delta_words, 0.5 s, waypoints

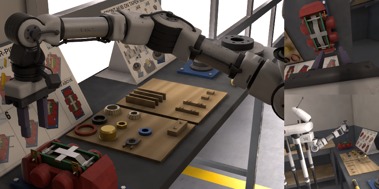R -242 481 930, 0 100 -1, -49 -1 -87, 46. Base. Camera 1536, 0 40 92, 100 0 0

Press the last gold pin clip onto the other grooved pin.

R right 12 up 42 away 2 tipaway 0 open 64 B499500500
